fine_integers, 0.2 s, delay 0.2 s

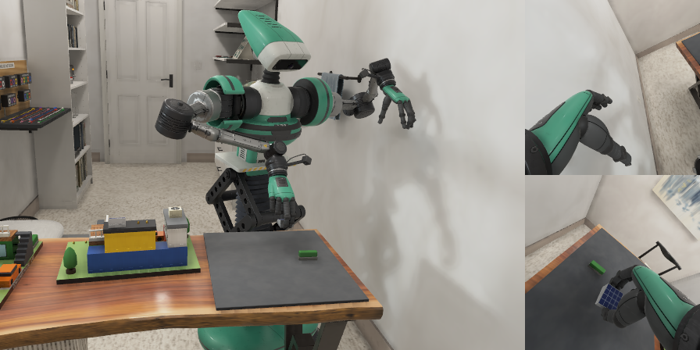R 413 -185 854, 0 1 -100, 92 -38 0, 35, tips 15 22 124, 24 72 125, 6 72 125, -9 41 57, -21 40 52. L 360 328 1126, 0 -1 -100, -100 1 0, 96, tips 15 12 123, 21 -106 124, 4 -106 125, -13 -107 122, -28 -104 102. Base. Camera 1434 -1003 1336, -79 56 -25, 57 82 5
41318,-18456,85363,-26030,-17443,-136,3511,1498,2162,12444,2382,7160,12535,621,7185,12530,-944,4071,5744,-2126,4034,5225,36044,32811,112570,22072,-22306,113,9600,1504,1199,12308,2111,-10566,12423,402,-10620,12530,-1255,-10690,12154,-2815,-10437,10222,0,0,0

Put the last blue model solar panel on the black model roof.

42755,-28524,88414,-25914,-17649,-100,2041,1606,3672,12138,2283,6460,12435,600,6459,12339,-1044,4155,5676,-2151,4200,5076,36056,32810,112548,22078,-22309,101,9600,1503,1199,12309,2111,-10566,12423,402,-10620,12530,-1256,-10690,12154,-2816,-10437,10222,-3,16,2
